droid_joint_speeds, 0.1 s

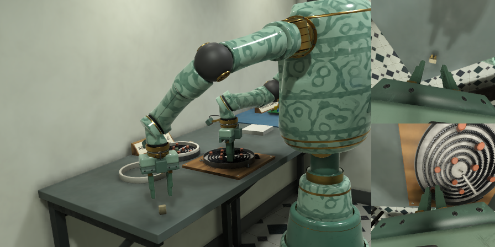R joints 44 -2 -77 84 78 -117 110, 326 78 50, -1 0 -100, 13 -99 0, 11. L joints 83 76 -118 93 100 -60 -9, 363 490 68, 1 0 -100, -71 -70 -1, 40. Torso joints 409. Base. Camera -312 1421 551, 51 -83 -23, -86 -51 -7

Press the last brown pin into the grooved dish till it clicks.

[-0.03, -0.02, -0.01, -0.11, -0.10, 0.12, -0.11, 1.00, 0.00, -0.01, 0.00, -0.01, 0.01, 0.00, 0.00, 0.63, -0.001, 0.000, 0.000, 0.00]
